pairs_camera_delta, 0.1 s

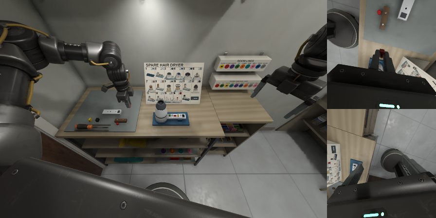R 396 -19 410, 0 65 76, 52 65 -56, 110. L -203 -27 646, 0 65 76, -1 -76 65, 13. Base. Camera 640, 0 -65 -76

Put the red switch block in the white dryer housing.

R: position x=+0 y=+0 z=+0 | L: position x=+54 y=-11 z=-11 rotation rx=-0.1 ry=+0.1 rz=-0.1 grip=-4 | base forward=+0 left=+0 turn_left=+0.0
